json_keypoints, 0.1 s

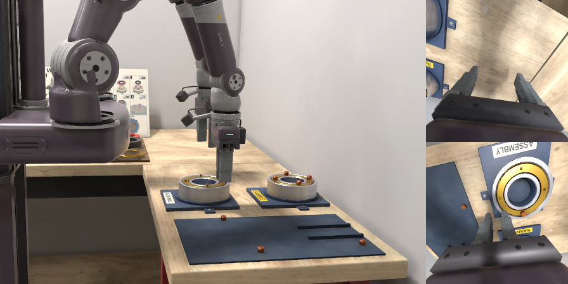R 370 -53 81, 1 1 -100, 0 100 1, 22. L 386 245 107, 1 0 -100, -19 98 -1, 81. Base. Camera 108 -1194 390, 20 96 -19, 98 -19 4
{"right": {"points": [369.1, -54.3, 201.2, 370.3, -73.6, 80.9, 370.4, -32.0, 81.5]}, "left": {"points": [384.6, 245.6, 226.9, 375.9, 294.5, 106.7, 395.3, 195.8, 107.2]}, "base": [0.0, 0.0, 0.000]}

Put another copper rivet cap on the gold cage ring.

{"right": {"points": [360.1, -102.8, 194.6, 360.9, -123.9, 74.3, 360.7, -79.3, 74.8]}, "left": {"points": [385.0, 245.4, 226.6, 376.3, 294.4, 106.3, 395.7, 195.6, 106.8]}, "base": [-0.2, 0.0, 0.000]}
